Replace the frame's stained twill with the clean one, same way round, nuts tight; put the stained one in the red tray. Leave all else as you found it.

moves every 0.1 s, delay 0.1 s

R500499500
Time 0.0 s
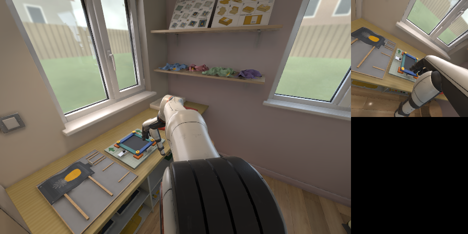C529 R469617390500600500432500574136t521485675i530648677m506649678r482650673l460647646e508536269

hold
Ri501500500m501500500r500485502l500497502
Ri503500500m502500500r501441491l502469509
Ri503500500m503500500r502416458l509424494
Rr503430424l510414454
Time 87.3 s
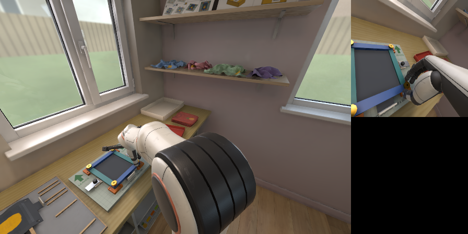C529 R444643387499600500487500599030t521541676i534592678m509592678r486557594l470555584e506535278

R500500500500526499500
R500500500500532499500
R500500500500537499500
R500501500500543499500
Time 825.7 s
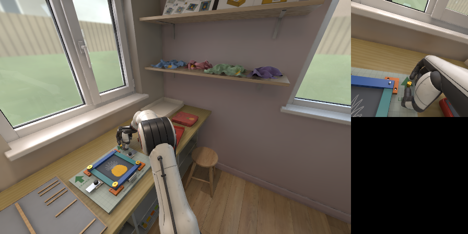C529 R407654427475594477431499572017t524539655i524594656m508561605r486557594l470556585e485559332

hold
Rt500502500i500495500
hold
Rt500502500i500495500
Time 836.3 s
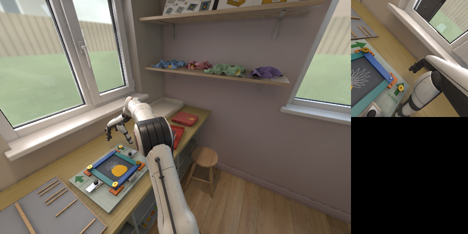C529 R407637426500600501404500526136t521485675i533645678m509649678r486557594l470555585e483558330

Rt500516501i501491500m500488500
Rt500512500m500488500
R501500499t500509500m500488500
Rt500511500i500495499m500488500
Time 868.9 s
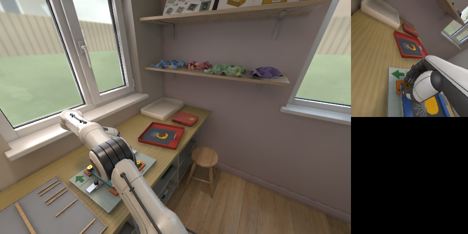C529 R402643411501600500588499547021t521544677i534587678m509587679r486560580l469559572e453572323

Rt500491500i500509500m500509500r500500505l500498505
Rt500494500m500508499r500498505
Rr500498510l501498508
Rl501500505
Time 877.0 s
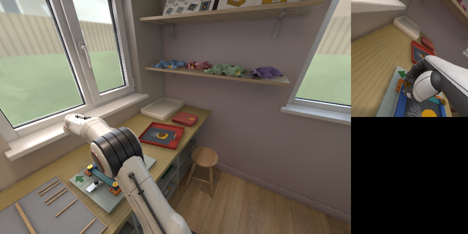C529 R402643411500600501573500569016t521549676i533586678m509586677r486561579l469560572e460562317

R501499500499529499500
R501499499499516499500
hold
Rt503515496i499492497
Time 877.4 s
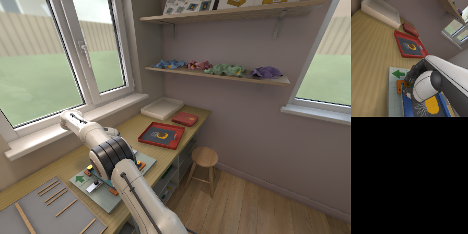C529 R402643410500600500588500547016t521548676i533586678m509586677r486561579l469560572e453572323

hold
Rt502509498i499495499m500497499
Rt500502499i500499500m500499500
Rt499499500i500501500m500501500
Rt499499500i500501500m500502500
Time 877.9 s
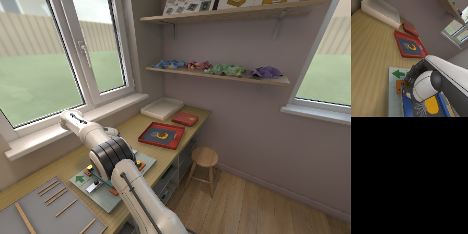C529 R402643410500600500588500547018t522547676i534587678m509586677r486561579l469560572e453573323

Rt500499500i499502500m500503500
Rt500498499i499503500m500503500
Rt500493500i500507500m500507500r500498503l501498503
Rt500492500r500499505l500498505
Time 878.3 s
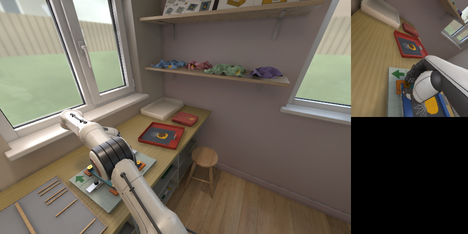C529 R402643411500600500588500547026t521544676i533591678m509591677r486561580l469559573e453573323

Ri501505500m500504501r500496506l501497508
Rr500498508l500499505
Rm500501501r500500506l500500504
Rr500501505l501500502
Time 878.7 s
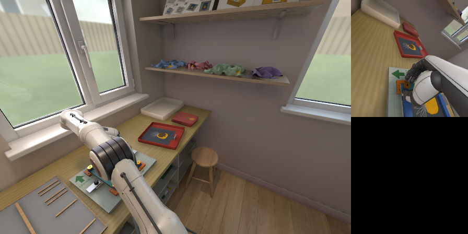C529 R402643411500600500588500547037t521538676i534595678m509595678r486557588l469557580e453573323

R501499500500498500500r500500503l501500502
R501499500500493500500r500500503l501500502
R501498499500484500500r500499502l500500502
R501498499501473500500r500499502l500499502
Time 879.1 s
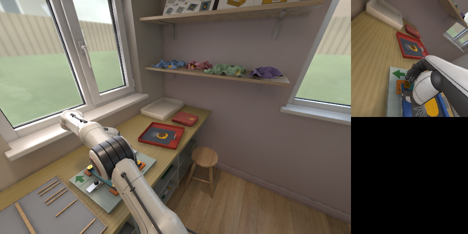C529 R402643411501600499582500557037t521537676i534596678m509596678r486558593l469557583e456568321

R501498499501466501500
R501498499500462501500l501499501
R501498499500460501500
R501498499500458501500
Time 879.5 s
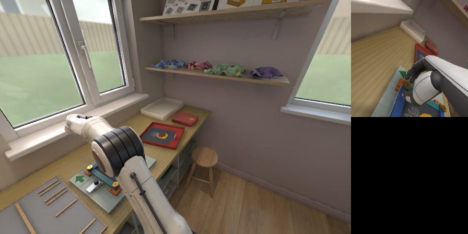C529 R402643411502600499546500589037t521537676i534596678m509596678r486557594l470556584e464557314

R501498499500458502500
R501498499501459502500
R502498500501465502500
R502498500500473502500
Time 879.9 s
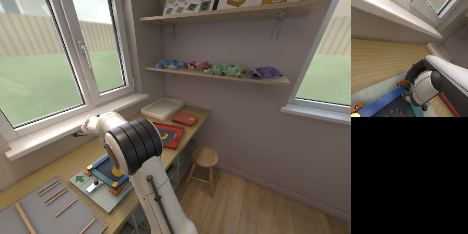C529 R402643410502600500479501598037t521537676i534596678m509596678r486557594l470555584e479546307

R502498500500478502500
R501498500500479502500
R501498501500479501500
R502499501500479501500
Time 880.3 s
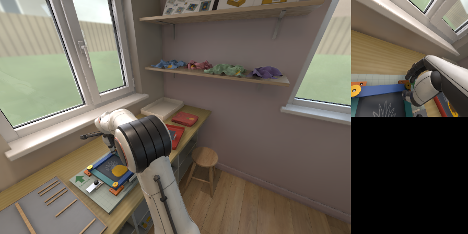C529 R402643410501600500452501587037t521537676i534596678m509596678r486557594l470555584e482545307

R502499500500480501500
R502499500500480501500
R501499501500480501500
R501499501499478501500
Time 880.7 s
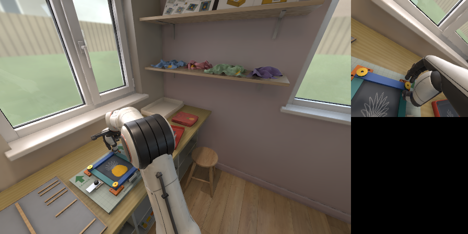C529 R402643410501600501427500568037t521537676i534596678m509596678r486557594l470555584e484546310

R501499500499476501500
R501499500499474502500
R500498500499474502500
R501499500499471501500
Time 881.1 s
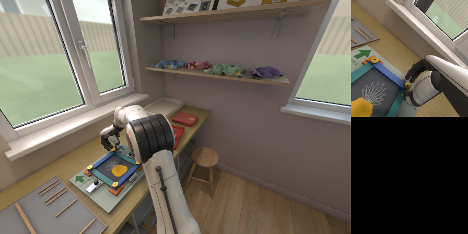C529 R402643411500600501405500532037t521537676i534596678m509596678r486557594l470555584e484550318

R501500500499465500500
R501500500499461500500
R500500500498461500500
R501500500498464500500
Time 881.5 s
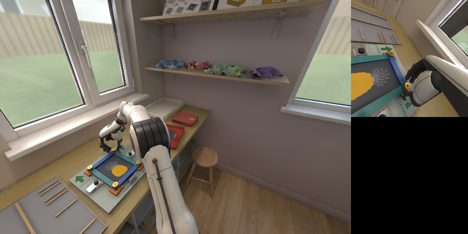C529 R402643410500600502401500484037t521537676i534596678m509596678r486557594l470555584e481557328

R501500500498469500500
R501500499498483500500
R501500499499495500500
hold
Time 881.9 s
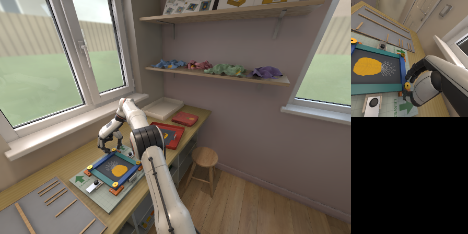C529 R402643410499600501413500450037t521537676i534596678m509596678r486557594l470555584e476571339

R501499499
Rt500502501i500496500m500496500
R500500499t500508501i500490500m500490500
Rt500511500i500488500m500488500
Rt500505500i500499500m500499500
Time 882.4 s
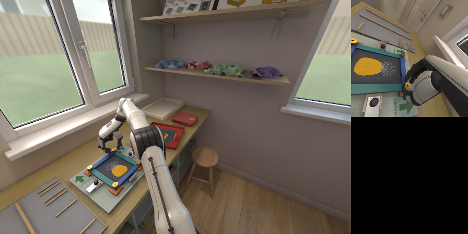C529 R402643410499600500413500450026t521542677i534589678m509589678r486557594l470555584e475572340

Rt500506498i499498499m500498499r500500498l500500499
Rt501511496i499496498m500496497r500500496l500500497
R501499499500504500500t502518494i499491497m500491496r500500496l501501496
R501499499500517500500r500500496l501501496
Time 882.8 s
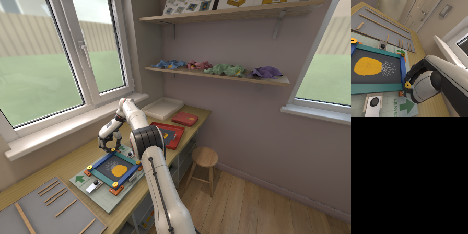C529 R402643411500600500413500451017t522547676i533586677m509586677r486557591l470556582e476571339

R500498499500529500500r500500496l501501496
R500498499500535500500r500500496
R500498499501538500500r500501496l501501497
R501498499502540500500r500501496l500501497
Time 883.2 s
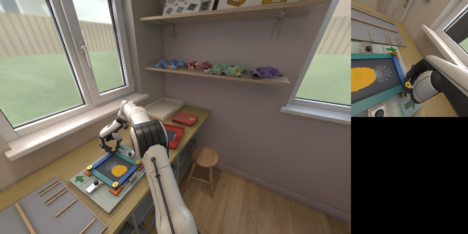C529 R402643411501600499400500492016t521548675i534585677m509585677r486557587l470557578e481557327

R501497499502537501500
R501497499502530501500r499501496l500501497
R500498499502527500500
R500498499502526499500
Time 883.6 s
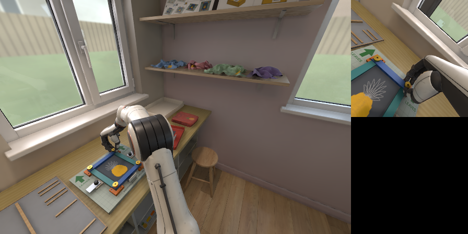C529 R402643411500600499410500543016t521548675i534585677m509585677r486558582l470558574e484548316

R500497499502524500500r500502498l500501498
R500497499501522500500
R500497499501521500500
R499498499501520499500r499502499
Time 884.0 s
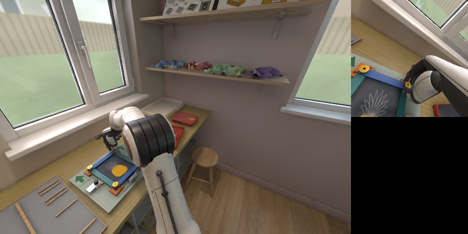C529 R402643411500600499428500569016t521548675i534585677m509586677r486559580l469559572e484546311

R499497499501520499500
R500497499501521499500
R500498499501522499500
R500498499501523499500
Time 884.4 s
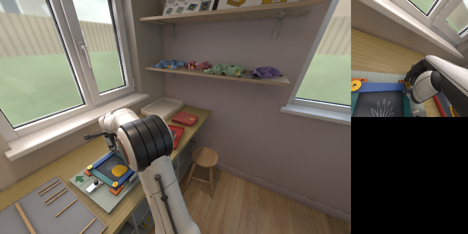C529 R402643410500600499453501588016t521548675i534585677m509586677r485561579l469560572e483545308

R500498500501523499500
R500498500501525499500
R500498500501532499500
R500498500500541499500
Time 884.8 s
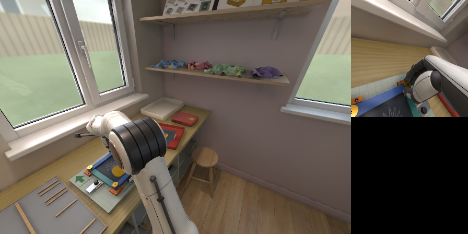C529 R402643410500600500493500600016t521548675i534585677m509586677r485561579l469560572e476547308

R500497500500544499500
R500498500501543498500
R500498500500541498500
R500498500500538499500
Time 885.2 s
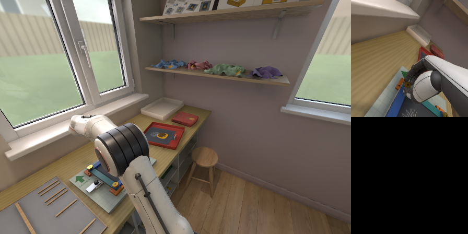C529 R402643411500600501554500584016t521548675i534585677m509586677r485561579l469560572e463558315

R501498500500536499500
R501498500499531499500
R501499499499517499500
hold
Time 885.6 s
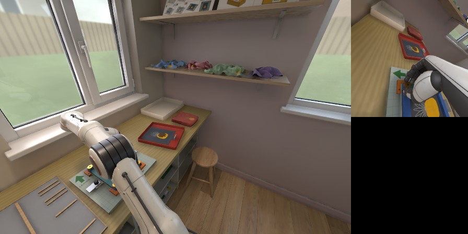C529 R402643411500600501586500551016t521548675i534585677m509586677r485561579l469560572e455570322

hold
hold
Rt501510498i499495499m499496499
R501498500500501500500t500502500i500499500m500499500
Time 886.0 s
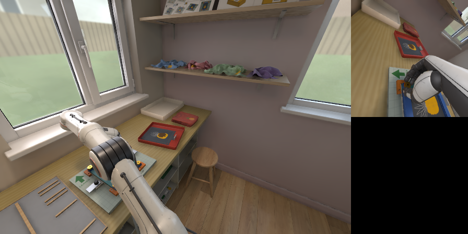C529 R402643410501600500588499548016t522548676i534585677m509585677r485561579l469560572e453572323

Rt500499500i500501500m500501500
Rt500499500i500501500m500502500
Rt500499499i500502499m500502499
Rt500498500i500503500m500503500
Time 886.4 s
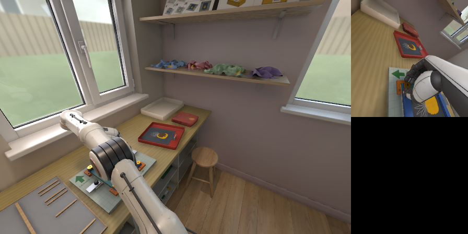C529 R402643411501600500588499547021t522545676i534587677m509588677r485561579l469560572e453573323

Rt500493500i500507500m500507500r500499502l500499502
Ri500507501r501495505l501497507
Rm500505501r500497508l501498505
Rt500498501r500499505l501498508
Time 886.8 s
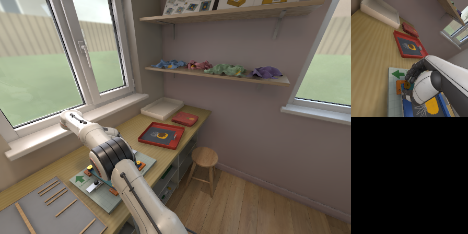C529 R402643411501600500588499547034t521539676i534594678m509594677r486557584l469557577e453573323

Rr500500503
Rt500499500i499501500r500500503l501499506
R501499499500498500500r500500503l501500503
R501498499500493500500r500500503
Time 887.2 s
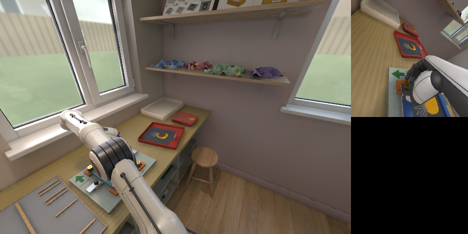C529 R402643411501600500588499547036t521538677i534595678m509595678r486557589l469556583e453573323

R501498499500485501500r500500503l500500501
R501498500500474501500r500500503
R501498499500467500500r500500503
R501498499500463501500
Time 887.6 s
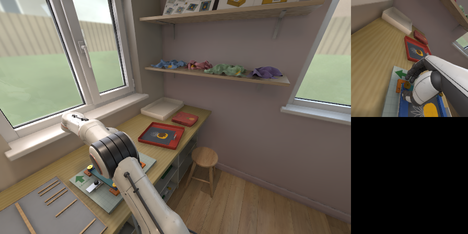C529 R402643411501600499570500571037t521537676i533595678m509595678r486557593l469556584e458564319

R501498499500460501500l501500500
R502498499501459501500
R501498499501458502500
R501498499500458502500
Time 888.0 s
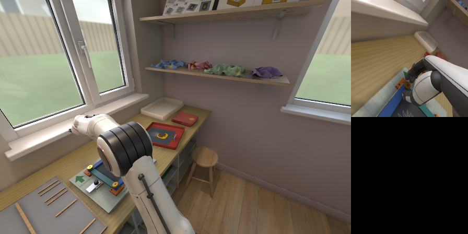C529 R402643410502600499517500599037t521537676i533595678m509595678r486557594l470556585e471551310

R502498500500465502500
R502498500501473502500
R502498500501477502500
R502498501500479501500
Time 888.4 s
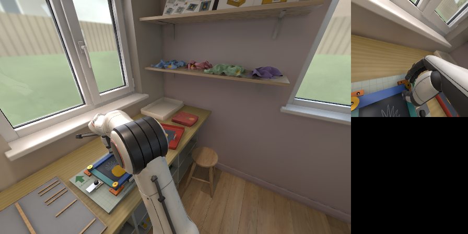C529 R402643410501600500467500594037t521537676i533595678m509595678r486557594l470556585e480546307

R502498501500479501500
R501499501500479501500
R502499500500480501500
R502499500499480501500
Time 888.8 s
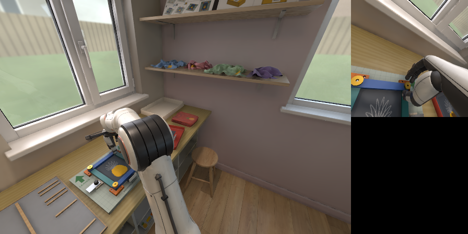C529 R402643410501600501439500579037t521537676i533595678m509595678r486557594l470556585e483545308

R502499501499480501500
R501499501499479501500
R501499500500476501500
R500499500500474502500
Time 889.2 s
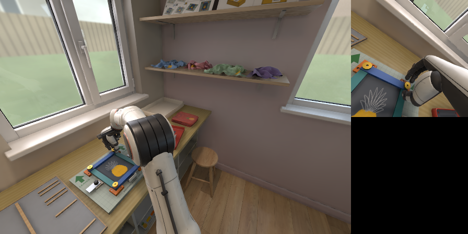C529 R402643411501600501414500552037t521537676i533595678m509595678r486557594l470556585e484547314

R500499500499473501500
R501500500499471501500
R501500500499466501500
R501500500498462500500
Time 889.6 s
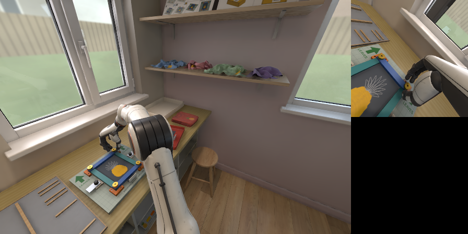C529 R402643411500600502400500509037t521537676i533595678m509595678r486557594l470556585e482554324

R500500500498461500500
R501500500498463500500
R502499500498467500500
R501500499498481500500
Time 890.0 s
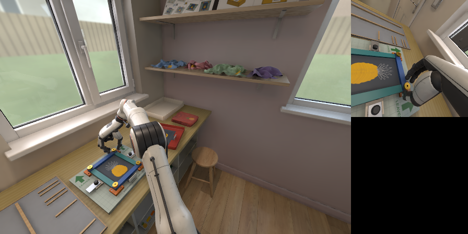C529 R402643411499600501411500455037t521537676i533595678m509595678r486557594l470556585e476569338

R500500499499494500500
hold
hold
hold
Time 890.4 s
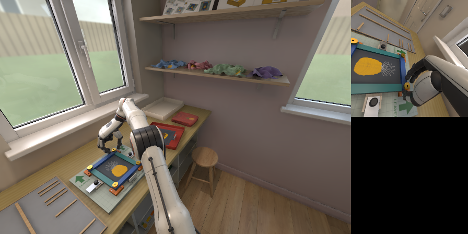C529 R402643410499600500414500450037t521537676i533595678m509595678r486557594l470556585e475572340

Rm500499500
R501500499t500505500i500495500m500494500
Rt500511500i500489500m500488500
R501500500t500511500i500489500m500489500
Rt500509500i500495500m500494500
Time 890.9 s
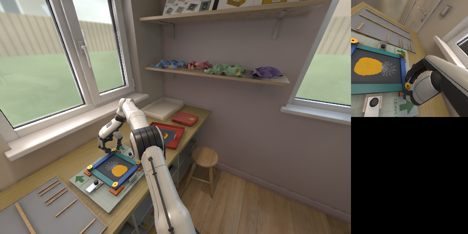C529 R402643410500600500413500450022t521544676i533588678m509587678r486557594l470556585e475572340

Rt500499500m500498499
R500500499500502500500t500505498i500497499m499495498r500500498l500500499
R500500499500515500500t501512496i499494498m499492496r500500496l500500496
R501499499500528500500t502518494i499492497m499491496r500500496l501500496
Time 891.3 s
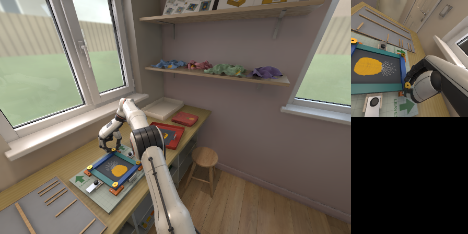C529 R402643411500600500411500454018t521546676i534585678m509584678r486557593l470556584e477569338

R501498499500534500500r500500496l501501496
R501498499501537500500t502518495i499492498m500491497r500500496l501501496
R501498499502540500500t501517495m500491496r500500496
R501498498502538501500r500501496l500501497
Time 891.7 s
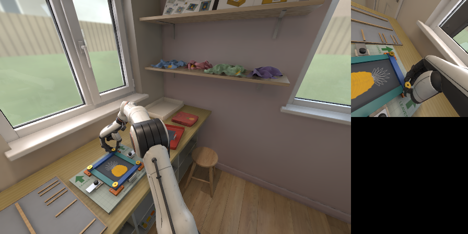C529 R402643411501600499400501505016t522547676i534584678m509584678r486557587l470557578e482554324

R501498498502531501500r500501496l500501497
R500498499502527500500
R500498499501526500500r499501496l500501497
R500498499501524500500
